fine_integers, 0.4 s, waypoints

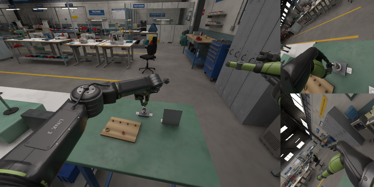R 478 -187 448, 84 55 2, 54 -83 11, 96, tips 15 -12 123, 21 106 124, 4 106 125, -13 107 122, -28 104 102. L 664 142 99, -2 1 -100, -68 -73 0, 10, tips 15 -30 124, 15 -63 126, 7 -45 63, -10 -42 56, -22 -41 51. Base. Camera 111 21 538, 81 21 -54, 25 -97 0
47827,-18733,44782,-18769,-6724,-19805,9600,1495,-1204,12306,2111,10565,12424,395,10633,12532,-1255,10668,12163,-2814,10436,10223,66354,14178,9929,-29172,11497,316,968,1512,-2963,12428,1509,-6327,12568,684,-4536,6264,-1036,-4206,5618,-2179,-4103,5089,0,0,0

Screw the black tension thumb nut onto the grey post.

47826,-18748,44781,-18773,-6740,-19804,9600,1492,-1200,12307,2112,10562,12425,393,10631,12533,-1256,10666,12164,-2815,10434,10224,67060,13715,9909,-29162,11510,310,0,1516,-3812,12202,1618,-5445,12318,682,-4538,6256,-1058,-4227,5604,-2101,-4023,5131,17,5,4
